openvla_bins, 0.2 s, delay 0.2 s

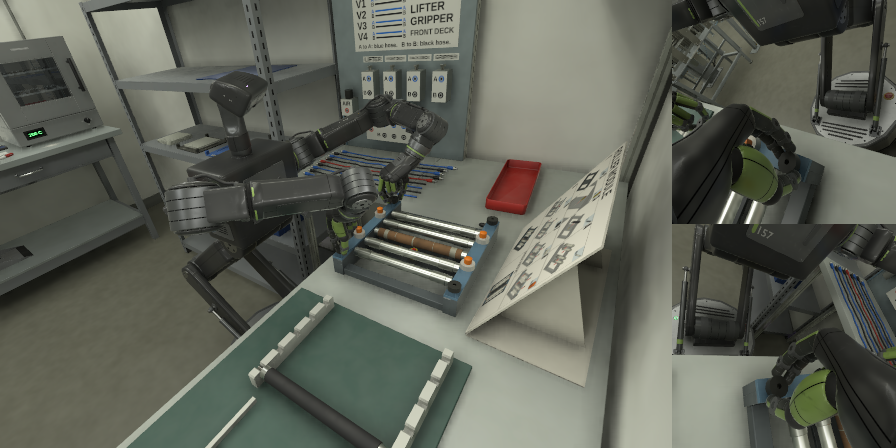R 13 53 824, 11 85 52, -34 -47 82, 18, tips 16 28 124, 24 62 126, 6 60 125, -10 40 59, -21 40 54. L 171 -79 1005, 11 84 53, 97 -20 12, 19, tips 15 -28 124, 24 -62 125, 6 -63 126, -10 -40 60, -21 -40 54. Base. Camera 552, -11 -84 -52

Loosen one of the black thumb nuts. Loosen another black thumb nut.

129 129 128 120 56 85 9 128 128 128 128 128 128 128 128 128 128 128 128 128 129 127 128 128 128 121 72 94 11 128 128 128 128 128 128 128 128 128 128 128 128 128 128 127 128 128 128
